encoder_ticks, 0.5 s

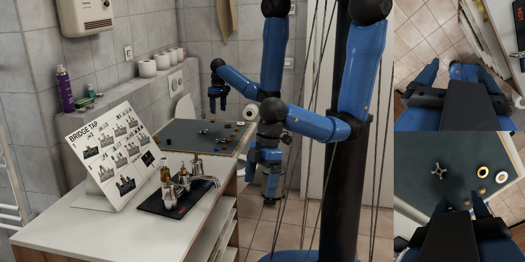R joints 74 -1 115 0 -111 4, 174 -552 1011, 2 -6 -100, -98 -20 -1, 56. L joints 0 1 117 0 -106 0, 464 215 1033, 20 0 -98, 0 -100 0, 94. Torso joints 836. Base. Camera 1003 980 1564, -39 -85 -36, -90 44 -7
2896,2035,3361,2049,789,2094,56,2048,2055,3377,2049,843,2050,94,836,0,0,2048

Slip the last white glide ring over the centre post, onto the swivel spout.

3119,2070,3295,2047,790,2075,56,2048,2055,3377,2049,843,2051,94,836,0,0,2048
